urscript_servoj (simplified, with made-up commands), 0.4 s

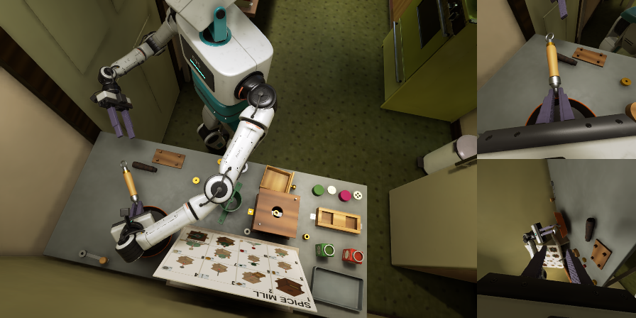R joints 20 34 -24 104 -78 56 60, 478 -36 986, 23 95 -22, -51 -7 -86, 50. L joints 73 31 -68 37 -68 92 -99, 580 216 912, -14 -65 -75, -98 21 0, 11. Torso joints 382. Base. Camera 408 559 1866, -25 -28 -93, -82 57 5
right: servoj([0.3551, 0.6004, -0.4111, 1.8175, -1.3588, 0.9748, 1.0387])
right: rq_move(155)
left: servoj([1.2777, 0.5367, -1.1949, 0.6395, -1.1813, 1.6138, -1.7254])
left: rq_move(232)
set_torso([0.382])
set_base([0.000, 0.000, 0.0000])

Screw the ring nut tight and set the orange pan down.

right: servoj([0.3529, 0.6014, -0.4099, 1.8195, -1.3583, 0.9742, 1.0379])
left: servoj([1.2335, 0.5891, -1.2089, 0.9188, -1.2179, 1.4304, -1.4486])
left: rq_move(255)
set_base([0.000, 0.000, -0.0001])
